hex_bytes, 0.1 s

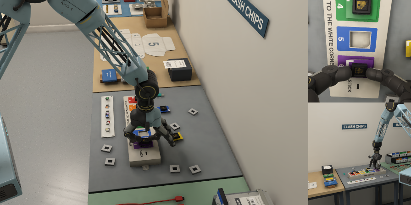R -26 845 820, -2 100 5, 99 1 13, 25, tips 0 -27 158, 30 106 171, 0 21 160, -30 105 171. Camera 899, 1 62 78, 100 -1 0

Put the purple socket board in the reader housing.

8008008008037F2800C8C8007E08008008297E58008298008008297E5
